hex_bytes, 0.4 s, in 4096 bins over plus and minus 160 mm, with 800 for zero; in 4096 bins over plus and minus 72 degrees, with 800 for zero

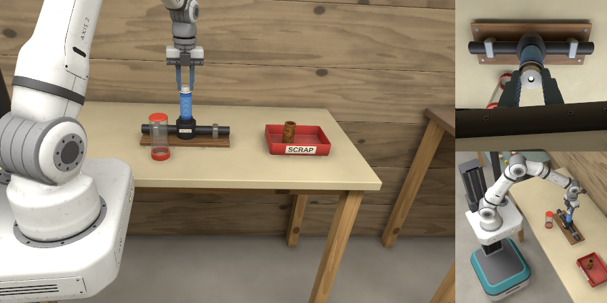R -117 359 990, 0 100 0, 99 0 13, 27. Base. Camera 552, 3 52 86, 100 -5 0

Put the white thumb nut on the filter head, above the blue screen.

7FF8008007FB807807A56800800800
